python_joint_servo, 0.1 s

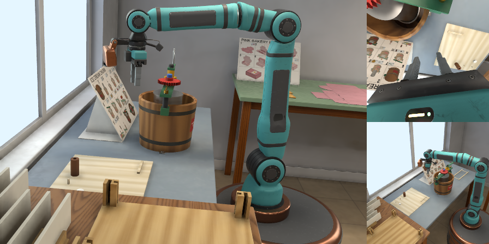R joints -20 -2 99 0 83 -13, 600 192 292, 0 -1 -100, -54 84 -1, 43. Base. Camera 168 1664 645, 15 -94 -31, -98 -18 8
arm.servo_j([-0.345, -0.041, 1.727, -0.006, 1.457, -0.223])
arm.gripper.move(0.043)
base.move(0.000, 0.000, 0.000)

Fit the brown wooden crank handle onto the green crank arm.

arm.servo_j([-0.428, 0.042, 1.695, -0.003, 1.398, -0.210])
